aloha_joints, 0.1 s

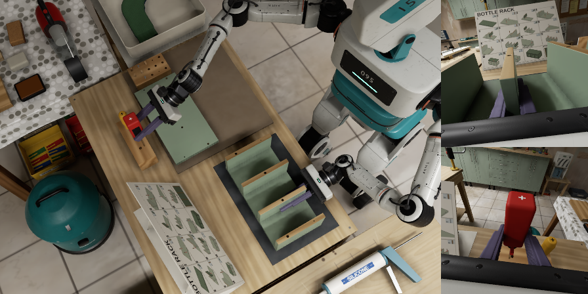R joints 90 51 -90 74 45 -44 -124, 765 -412 218, 85 -17 -50, -21 -98 -1, 42. L joints 72 27 -124 111 -28 -82 -60, 541 64 48, 96 -20 -18, -21 -98 0, 16. Torso joints 332. Base. Camera 937 314 1628, -22 -32 -92, -75 66 -5
[1.258, 0.478, -2.172, 1.945, -0.480, -1.434, -1.047, 0.12, 1.562, 0.882, -1.579, 1.291, 0.780, -0.773, -2.167, 0.33, 0.332, 0.000, 0.000, 0.000]

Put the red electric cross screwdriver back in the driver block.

[1.261, 0.479, -2.172, 1.953, -0.475, -1.435, -1.052, 0.00, 1.563, 0.886, -1.578, 1.297, 0.777, -0.775, -2.164, 0.25, 0.332, 0.000, 0.000, 0.000]
